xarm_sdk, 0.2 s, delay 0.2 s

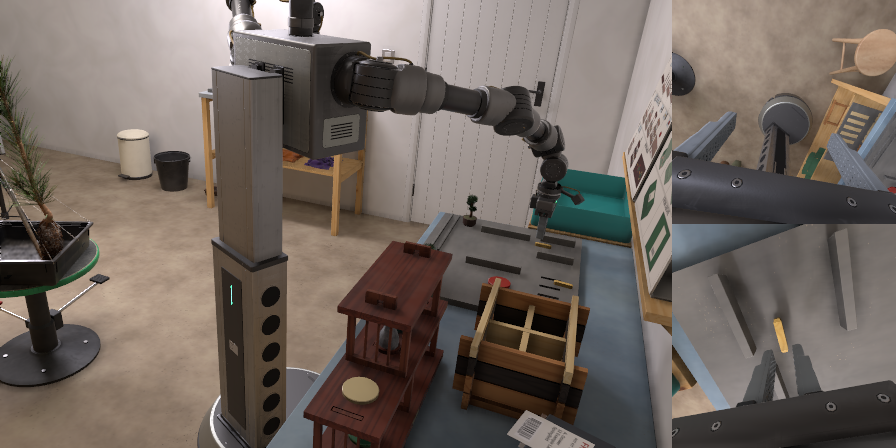R 635 -441 62, 0 0 -100, -93 -38 0, 22. L 360 360 424, 0 0 -100, 50 -87 0, 110. Base. Camera -843 -1176 732, 61 69 -40, 76 -65 4
right.set_servo_cartesian([634.8, -441.1, 62.3, -179.8, -0.1, -67.9])
right.set_gripper_position(169)
left.set_servo_cartesian([359.7, 359.8, 424.2, 179.9, 0.0, 29.9])
left.set_gripper_position(850)
base.move(0.0, 0.0, 0.0)

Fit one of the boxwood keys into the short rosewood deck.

right.set_servo_cartesian([634.9, -439.5, 56.3, -179.8, -0.1, -67.9])
left.set_servo_cartesian([359.7, 359.6, 424.3, 179.9, 0.0, 29.9])
